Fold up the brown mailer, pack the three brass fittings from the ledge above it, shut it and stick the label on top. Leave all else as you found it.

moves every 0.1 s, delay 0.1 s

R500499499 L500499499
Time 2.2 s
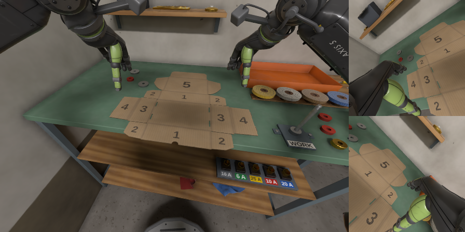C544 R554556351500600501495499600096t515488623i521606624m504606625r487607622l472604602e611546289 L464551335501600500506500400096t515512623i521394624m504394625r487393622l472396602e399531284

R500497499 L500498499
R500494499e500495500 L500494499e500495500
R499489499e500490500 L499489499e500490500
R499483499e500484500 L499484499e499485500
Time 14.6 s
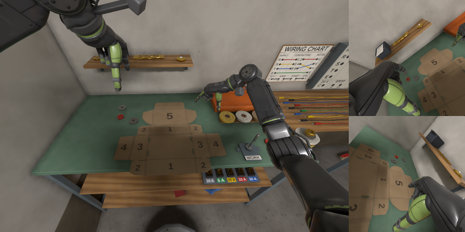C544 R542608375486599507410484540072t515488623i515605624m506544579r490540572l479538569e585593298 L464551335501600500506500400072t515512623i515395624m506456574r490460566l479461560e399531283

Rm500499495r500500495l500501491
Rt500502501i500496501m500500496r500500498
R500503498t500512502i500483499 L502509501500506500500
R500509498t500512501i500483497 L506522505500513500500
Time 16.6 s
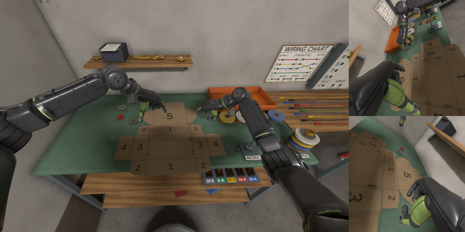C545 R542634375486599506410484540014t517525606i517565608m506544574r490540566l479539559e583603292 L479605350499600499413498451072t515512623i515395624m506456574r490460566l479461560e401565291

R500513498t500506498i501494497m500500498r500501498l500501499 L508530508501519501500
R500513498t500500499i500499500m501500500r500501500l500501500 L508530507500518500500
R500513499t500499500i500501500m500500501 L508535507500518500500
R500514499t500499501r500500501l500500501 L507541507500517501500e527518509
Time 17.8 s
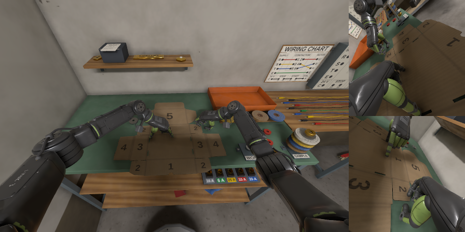C545 R542652375486599506410484540010t517529606i518565608m506544575r490540566l479539560e580607290 L484649356498600500400498491072t515512623i515394624m506456574r490460566l479461560e421588295

R500510499 L499513497
R500507499 L500513498
L500512499
Rt501499502
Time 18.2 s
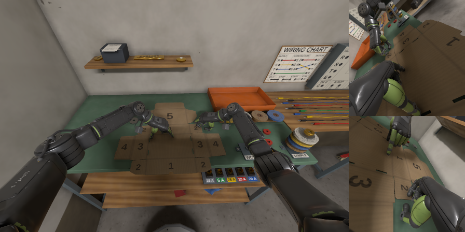C544 R542654377486599507410484541010t517530605i518565607m506544575r490540566l479539560e579607293 L484650358501600501400501491073t514513623i514394623m506456574r490460566l479461560e422590297

Li501500500
hold
Rt501498503 L499512498499500504500i501500500
Lt501498500
Rt500498503 Lt501498501i501501500
R499507499t500497503 L500512498
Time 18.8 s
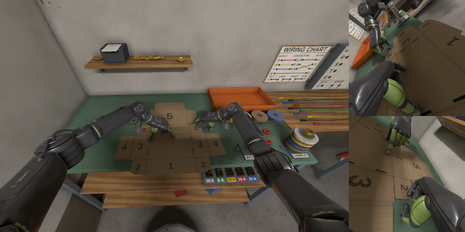C544 R542654377486599507410485541009t518530605i518565607m506544575r490540566l479539560e579607293 L484650358501600501400501491073t515513623i515394623m506456574r490460566l479461560e422590297

hold
Li501504501
Rt500497503 Li501505502
Li501507503
Rt500497504 Lt500497501i501509503
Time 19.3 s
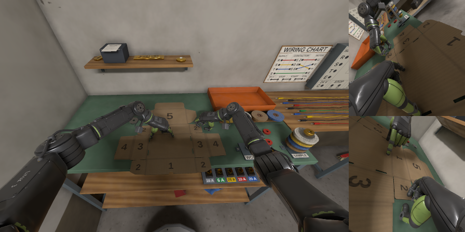C544 R542654377486599507410485541010t518529606i518565607m506544575r490540566l479539560e579607293 L484650358501600501400501491073t515513623i515394623m506456574r490460566l479461560e422590297

Li501511503
Li501511503
Lt500496501i501512503
Li501512503
Lt500495502i501513503
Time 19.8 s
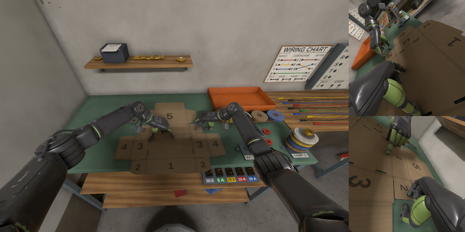C544 R542653377486599507410485541010t518529606i518565607m506544575r490540566l479539560e578607293 L485650358501600501400502491073t515514622i515396624m506456574r490460566l479461560e422590297

Rt499497503
Lt500494502
Lt501494502
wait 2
Lt501494502
hold
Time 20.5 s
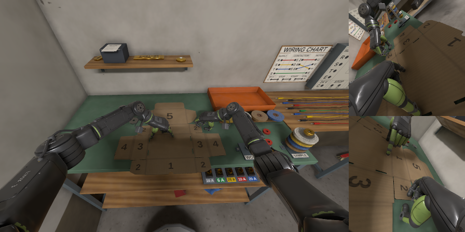C544 R542653377486599507410484541010t518529607i518565607m506544575r490540566l479539560e578607293 L485650358501600501400501491072t515513623i515396624m506456574r490460566l479461560e422590297

Rt499496504 Li502512503
Lt501494502
hold
R500508499 Lt500493502
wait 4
R495506499
R491504498t499496503
R487504498t499498502
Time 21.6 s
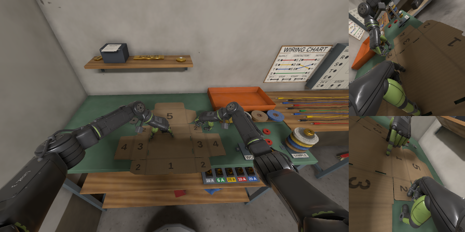C544 R541653377486599507410485541012t517527608i518565607m506544575r490540566l479539560e578607293 L485650358501600501400501491071t515512623i515396624m506456574r490460566l479461560e422590297

R486505498
R490502498500500503500t501500501 Li501512503
R494498498502500506500
R494493498503500509500t503502499
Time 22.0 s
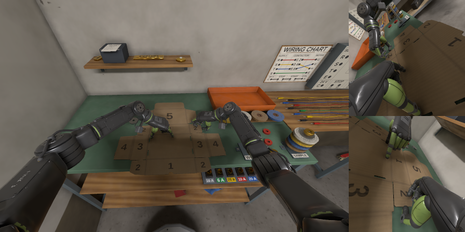C544 R537652376484598508410483541014t514525609i518565607m506544575r490540566l479539560e577608292 L485650358501600501400501491070t515512623i516397624m506456574r490460566l479461560e421590296

R493488498504500509500t504504498
R491484498503500507500t505506497 Li500511502
R487481498t506507496
R482481498500499502500t506508496
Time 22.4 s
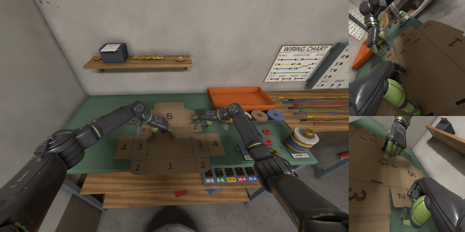C544 R536647376475596512413472540016t514523609i518565607m506544575r490540566l479539560e578610290 L484650357502600501400502491069t515511623i516398625m506456574r490460566l479461560e420590296

R478483498t507509496 Lt500495501i500510502
R475486498499500500500t507509496 Lt500496501
R473490497499500499500
R472496497499500498500t505504501 Lt500498500
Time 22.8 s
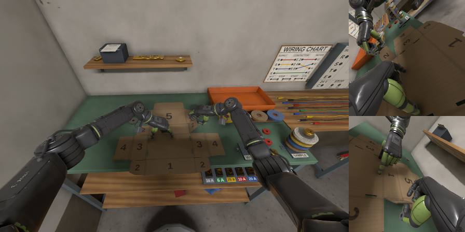C544 R529639376474596512413472539007t518532602i518565607m506544575r490540566l479539560e577609291 L484650358502600501400502491067t515510624i515399625m506456574r490460566l479461560e421590296

R472499497498500498500t503500503
R471503497498500498500t501496505 Lt500499500
R472507498499500498500t500495503
R473510499499500497500t499496502 Lt500499500
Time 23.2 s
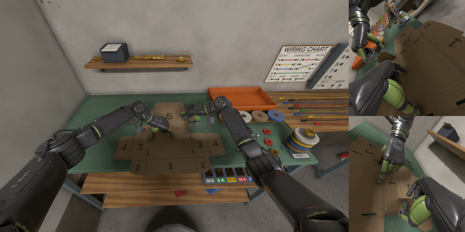C544 R518639375477597510412475540006t521533605i518565607m506544575r490540566l479539560e573609292 L485650357502600501400502491068t515510623i515399625m506456574r490460566l479461560e422590296

R476515499499500496500t498496502 Lt500498500
R482520499499500496500t498497502
R488522499498500496500t498498501
R495521499498500495500t498499501 Lt501498500
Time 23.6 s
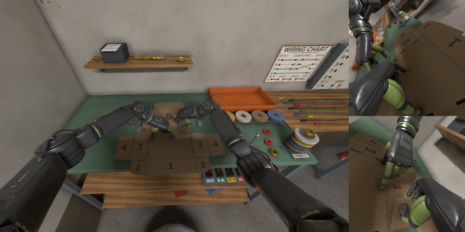C544 R509647374483598508410481540010t519529607i518565607m506544575r490540566l479539560e566610294 L485650357501600501400502491068t515510623i515398625m506456574r490460566l479461560e422590296

R500516500499500496500t498499501
R502509500t498499501
R501501500
R503483500
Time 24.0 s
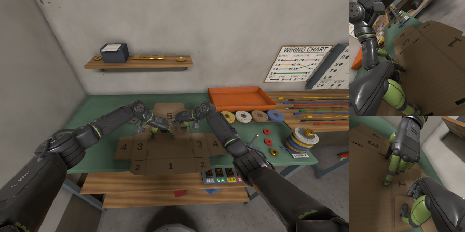C544 R509651375487599506410486540010t518529606i518565607m506544575r490540566l479539560e563609295 L485650358501600501400501491068t515510623i515398624m506456574r490460566l479461560e422590296

R506462500t498498501
R513452499500500500500t499500500
R520456494t501501499 L497512497
R523470480 L497505497
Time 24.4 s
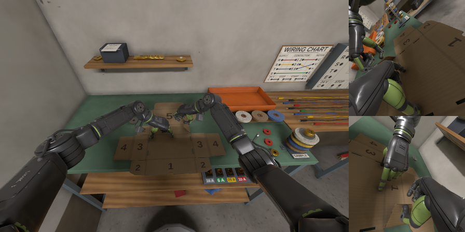C544 R513636374488599506410486540011t516528607i518565607m506544575r490540566l479539560e567607295 L485650357501600501400502492068t516510622i516398625m506456574r490460566l479461560e422590296

R524484466 L497497496
R523496457499500501500 L498490491e491490501
R520499452 L499485484t499503501
R518501451500500501500 L500487478500500501500t499504500i499495499
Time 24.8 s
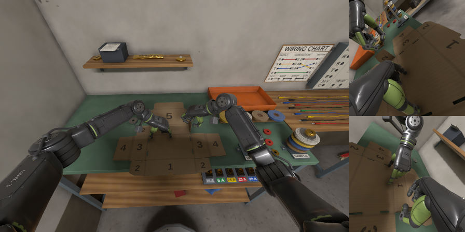C545 R523630356487599506410485541011t517529606i518565607m506544575r490540566l479539560e583614282 L484646353498600500400498491062t516509623i516408627m506456574r490460566l479461560e417587294

R519502452 L500493473i499488498
R519504453 L500497471i500488497
R520505454 L501499471i500493498
R523510458 L501500472
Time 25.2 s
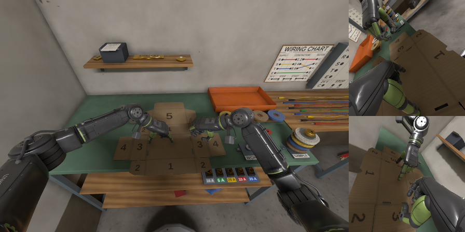C544 R531631339486599507410485541011t517529606i518565607m506544575r490540566l479539560e593618271 L484644344497600500400497491071t515512623i515397624m506456574r490460566l479461560e411586292

R525517462 L501500472
R525527471 L501499476
R522535479 L501500481e492498495
R514535489 L500509490
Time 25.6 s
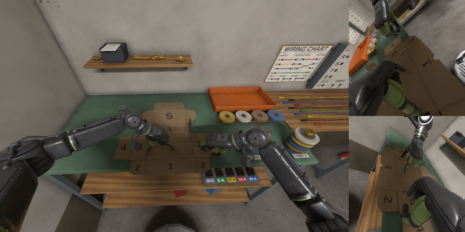C544 R541641325486599507410485541011t517529606i518565607m506544575r490540566l479539560e604619253 L485645333497600501400497491072t515512623i515395624m506456574r490460566l479461560e404587288

R505530496 L499517497
R500524499 L499519499
R499517499 L499514500
R500508499 L498512499
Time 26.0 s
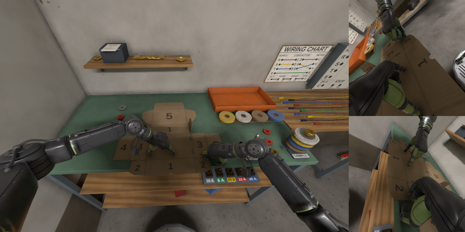C544 R544653323486599506410485541011t517529606i518565607m506544575r490540566l479539560e605621246 L485650332499600501400499491072t515512623i516394624m506456574r490460566l479461560e404589287

R500504500500500500500 L499511498499500502500
hold
hold
R500503500t501499502 Lt501499500
Lt502499501
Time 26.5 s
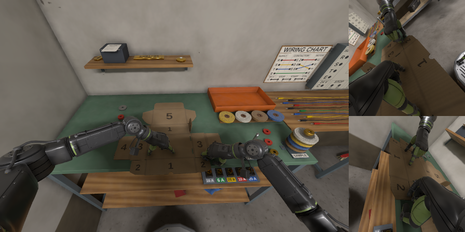C544 R544654324486599507410485541010t517529605i518565607m506544575r490540566l479539560e604621247 L485650333500600501400501492073t514513622i515395624m506456574r490460566l479461560e404590287

Re509493502
Rt501499502e519483506 Lt502498501i501500500
Re522478508
R500503500500500501500t501498503e520477509 Li501502500
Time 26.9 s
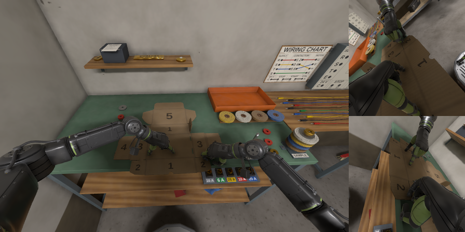C544 R544654324487599507410485540009t517530605i518565607m506544575r490540566l479539560e611615249 L485650333500600501400500492073t515513623i515395623m506456574r490460566l479461560e404590287

Re519477509 L499511499
Re515481508 Lt502498500i500504501
Lt502497500i500506502
Rt500497503 Li500509503
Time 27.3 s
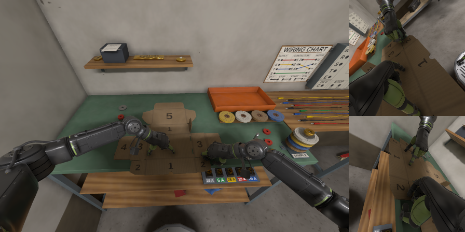C544 R544654324486599507410485540009t518530606i518565607m506544575r490540566l479539560e617607252 L486650333501600501400501492073t515514622i516395623m506456574r490460566l479461560e404590287

Lt503496501i500510503
Lt502495501i500512503
Lt503494502i500513504
R499504500 Lt502494501i500513503
R494504500t500496502
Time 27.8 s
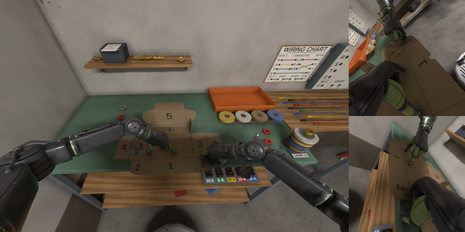C544 R544654324486599507410484540009t518530606i518565607m506544575r490540566l479539560e617607252 L486650333501600501400501492072t516513622i516396624m506456574r490460566l479461560e404590287

R489503500 Lt501495501
R486504499t500497502
R487503499 Lt500496501
R490501499501499503500
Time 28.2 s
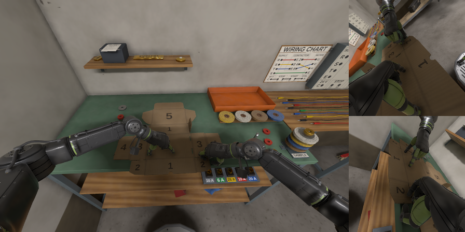C544 R541653324486599507410484541012t517527607i518565607m506544575r490540566l479539560e615609254 L486650333501600501400501492069t517511622i515398624m506456574r490460566l479461560e404590287

R492497498502499507500t502500502 Lt499496501
R493493498503500509500
R492488499503500508500t504503499
R490483499502500506500t505505497 Lt498496501
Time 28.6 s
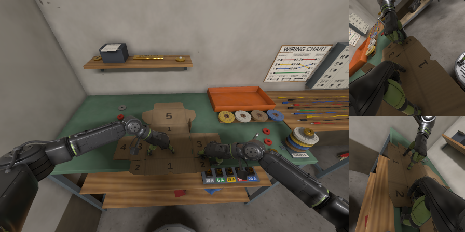C544 R539652324479597510411477539016t515524610i518565607m506544575r490540566l479539560e615609252 L486649333501600501400501492069t517511623i515399625m506456574r490460566l479461560e404590287

R487481499501500504500t505507496
R484481499t504509496
R481481499t503509496
R477484499t503510496
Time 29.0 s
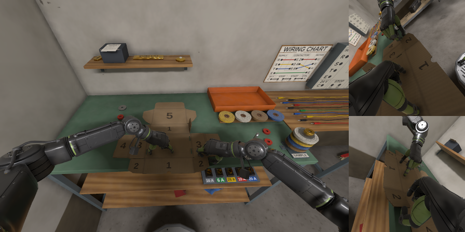C544 R535645324474596512412472538016t517523608i518565607m506544575r490540566l479539560e615608252 L485649333502600501400502491066t514510623i514402625m506456574r490460566l479461560e403590287

R474489499499501499500t503510497 Lt501499500i502507502
R472494499 Lt502499500
R471499499499500498500 Lt502499500
R471504499499500498500t500499504 Lt502499500
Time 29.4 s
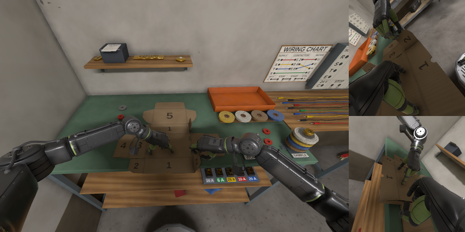C544 R525638323475596511412473539003t520536601i518565607m506544575r490540566l479539560e610612259 L486649333501600501400501491065t514509623i514401626m506456574r490460566l479461560e404590287

R472509499498500497500t499496505 Li502507502
R473511499498500497500t499495503 Lt502500500i502507502
R477515499499500496500t499496502
R483520499499500496500t498496502
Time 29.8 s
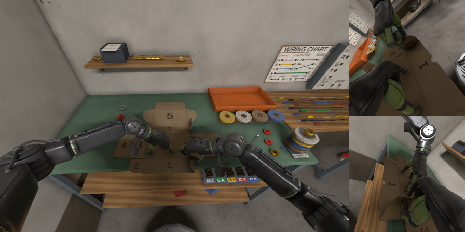C544 R515642322479597509411477540006t519533605i518565607m506544575r490540566l479539560e603616262 L486649333501600501400501491065t515509623i515401626m506456574r490460566l479461560e404590287

R489522499498500496500t498497501 Lt502500500i502506501
R495520499498500496500t499497501 Li502505501
R499515500499500496500t499497501 Li502504501
R502508500 Li502504501
